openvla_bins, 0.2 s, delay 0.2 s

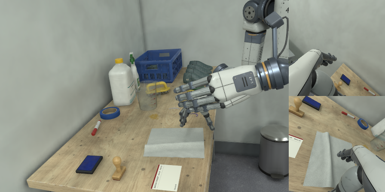R 198 112 914, 13 95 29, -84 -6 55, 96, tips 15 -12 123, 21 106 124, 4 106 125, -13 107 122, -28 104 102. L 128 -23 580, -47 12 87, 83 -27 48, 96, tips 15 12 123, 21 -106 124, 4 -106 125, -13 -107 122, -28 -104 102. Camera 568, -12 -92 -36

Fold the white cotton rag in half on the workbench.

126 127 119 112 153 137 255 128 128 128 128 128 128 128 128 128 128 128 128 128 128 128 128 128 128 128 128 128 255 128 128 128 128 128 128 128 128 128 128 128 128 128 128 128
